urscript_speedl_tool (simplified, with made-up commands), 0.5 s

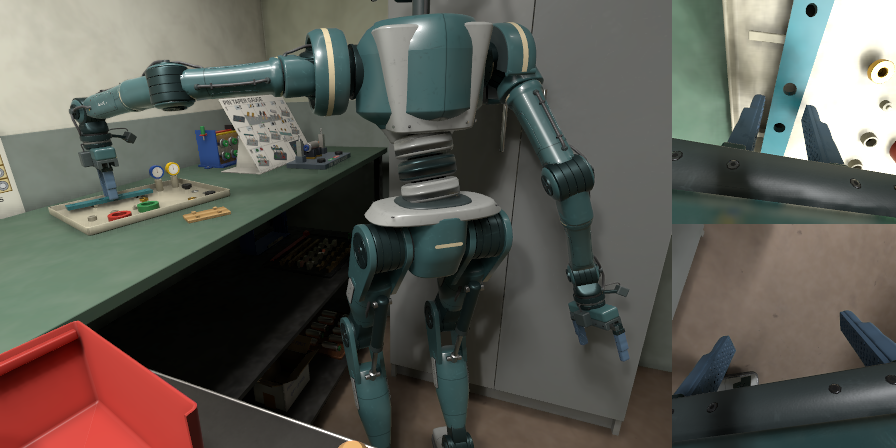R 662 687 856, 26 94 -23, 23 -29 -93, 110. L -603 242 993, 0 100 0, 68 0 -73, 40. Base. Camera 1181, -2 34 94, 100 5 0

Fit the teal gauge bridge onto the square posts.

right: speedl(in_tool([0.000, 0.000, 0.000, 0.00, 0.00, 0.00]), a=5)
right: rq_move(0)
left: speedl(in_tool([0.000, 0.001, 0.008, 0.00, 0.00, 0.00]), a=5)
left: rq_move(209)
set_base([0.000, 0.000, 0.000])
